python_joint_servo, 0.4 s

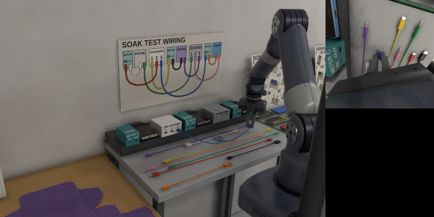R joints 29 45 85 0 50 32, 472 -232 35, 0 0 -100, -88 -48 0, 11. Torso joints 524. Base. Camera -379 798 591, 78 -51 -35, -54 -84 1
arm.servo_j([0.514, 0.781, 1.491, 0.005, 0.870, 0.554])
arm.gripper.move(0.011)
torso.move(0.524)
base.move(0.000, 0.000, 0.000)

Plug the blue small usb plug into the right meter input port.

arm.servo_j([0.501, 0.685, 1.451, 0.004, 1.004, 0.136])
arm.gripper.move(0.000)
